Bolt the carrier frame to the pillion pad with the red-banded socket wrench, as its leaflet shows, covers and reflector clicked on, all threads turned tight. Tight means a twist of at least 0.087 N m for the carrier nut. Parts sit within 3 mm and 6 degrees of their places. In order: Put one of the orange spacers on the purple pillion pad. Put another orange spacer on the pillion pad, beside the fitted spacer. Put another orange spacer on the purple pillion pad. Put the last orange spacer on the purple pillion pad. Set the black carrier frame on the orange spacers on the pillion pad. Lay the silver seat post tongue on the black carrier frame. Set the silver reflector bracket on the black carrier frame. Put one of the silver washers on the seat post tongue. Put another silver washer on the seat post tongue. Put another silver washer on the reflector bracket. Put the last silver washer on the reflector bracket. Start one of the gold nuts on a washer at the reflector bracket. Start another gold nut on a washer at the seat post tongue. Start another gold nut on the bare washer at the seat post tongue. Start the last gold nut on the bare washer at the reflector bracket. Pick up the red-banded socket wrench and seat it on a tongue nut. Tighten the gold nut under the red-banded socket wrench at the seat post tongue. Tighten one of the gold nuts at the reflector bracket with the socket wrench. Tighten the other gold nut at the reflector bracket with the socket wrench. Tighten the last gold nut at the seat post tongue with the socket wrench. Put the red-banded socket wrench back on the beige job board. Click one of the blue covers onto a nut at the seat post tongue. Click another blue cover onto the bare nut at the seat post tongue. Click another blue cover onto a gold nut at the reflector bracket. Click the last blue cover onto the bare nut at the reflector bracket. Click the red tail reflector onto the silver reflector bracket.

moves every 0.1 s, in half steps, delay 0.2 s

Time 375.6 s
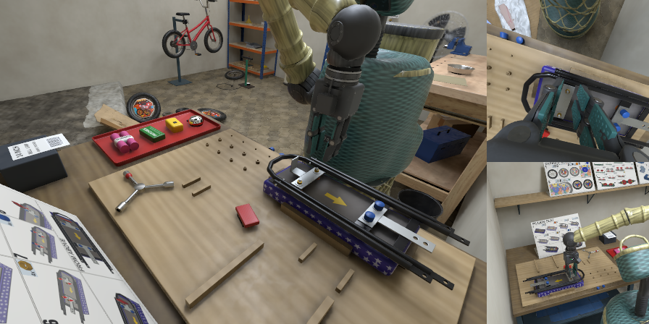C534 R547572376499600498571499430028e506476479

R465526594500500500500e468502584
R465536588e469506576
R468542584502498500500e472508567
R472546573502498502500e476512555
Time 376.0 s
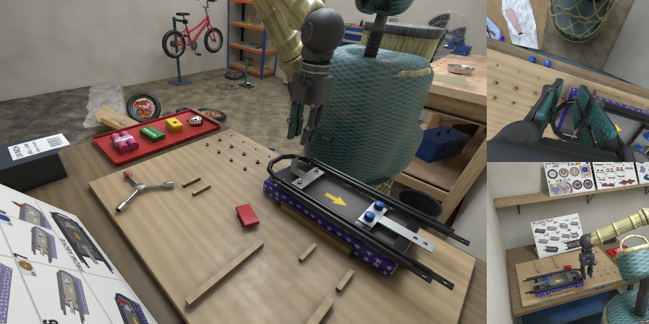C534 R540575395499600497572499431028e498475500

R477546563e479512546
R480540554e483510538
R483534546e485508534
R487528539e488508529
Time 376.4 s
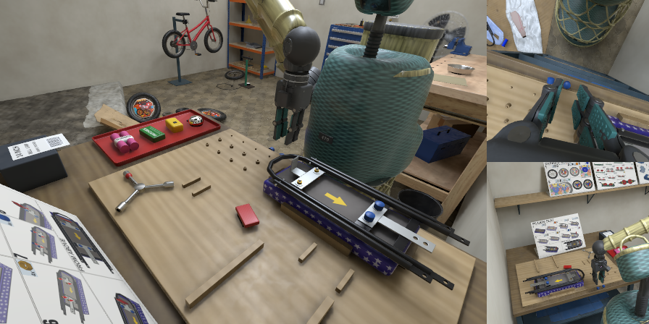C534 R533586413498600498573500431028e492477513

R488522531e491508523
R491516523e492506517
R494510515
R499504508
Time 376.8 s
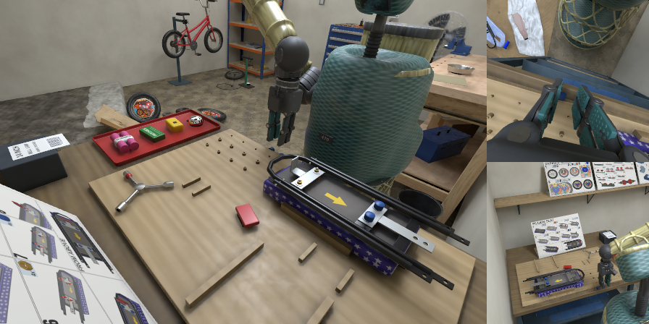C534 R530592421498600498573500431028e489479520

hold
R500500500
hold
R500502498
R502510498500498500500
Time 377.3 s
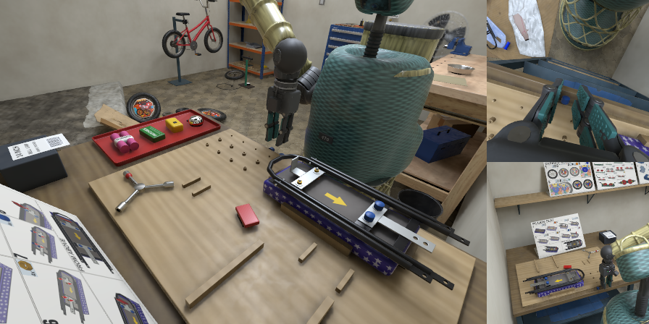C534 R530593423498600498573500431028e489480522

R503520496
R500524498
R500522498
R500516500
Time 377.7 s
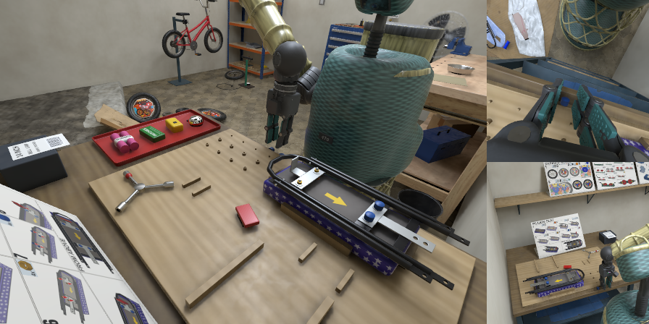C534 R530594423498600498573500432028e488480520

R500510500
R500504500
hold
R502500500498500502484
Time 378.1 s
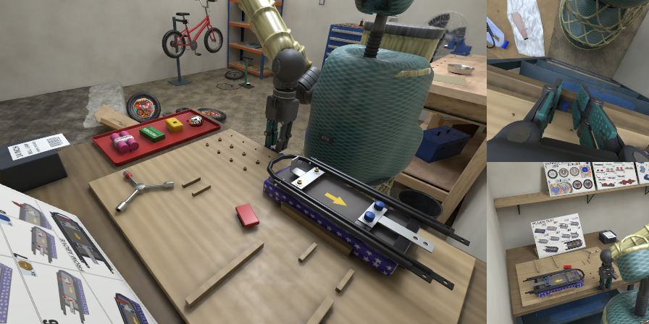C534 R530599423498600498573500432028e488480517

hold
R500500500500500500500
Re492506499
hold
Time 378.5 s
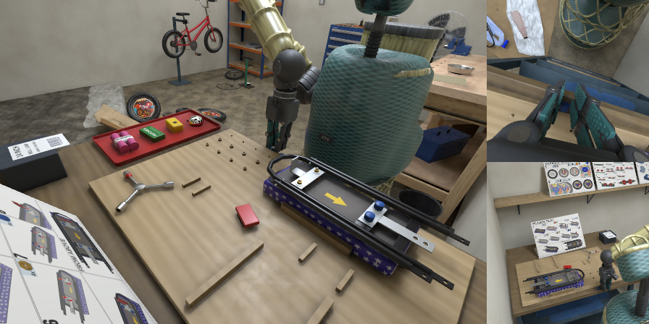C534 R530599423497600497573500432016e489479518

R502502500500500500494
hold
hold
hold
